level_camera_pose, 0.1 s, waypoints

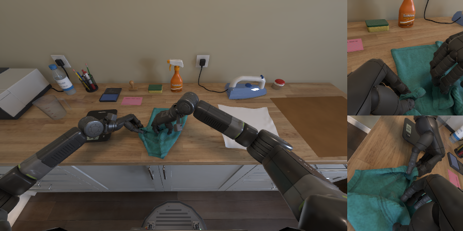R -51 524 365, 0 100 0, -98 0 21, 40, tips 15 20 124, 21 74 126, 4 74 125, -13 75 122, -28 76 109. L -158 527 382, 67 74 -9, -13 0 -99, 1, tips 14 -35 125, 17 -52 126, 5 -50 126, -12 -47 122, -28 -49 109. Base. Head 0 48. Camera 1480, 0 74 67, 100 0 0
R487631341500600500402500521040t500500500i500500500m500500500r500500500l500500500 L461632345567574491487500401001t500500500i500500500m500500500r500500500l500500500 B500500500 E500500

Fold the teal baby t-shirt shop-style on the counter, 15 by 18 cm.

R487634341500600500402500520039r500499500 L461632345566575491487500401000t503475490i502515494m500508496 B499500500 E499499
